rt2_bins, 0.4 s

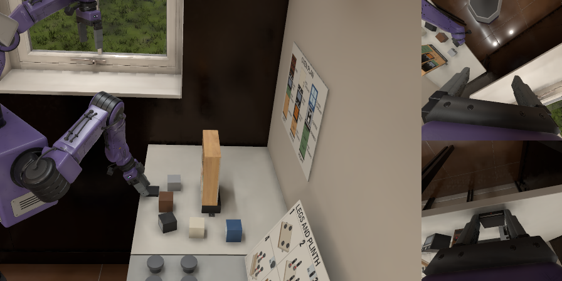R 530 -92 22, 35 -35 -87, 71 71 0, 55. L 527 202 565, 0 0 -100, 0 100 0, 94. Base. Camera -315 -1151 1069, 65 56 -51, 67 -74 5

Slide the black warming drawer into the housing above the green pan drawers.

0 132 94 185 127 129 121 132 128 128 128 128 128 128 0 128 128 128
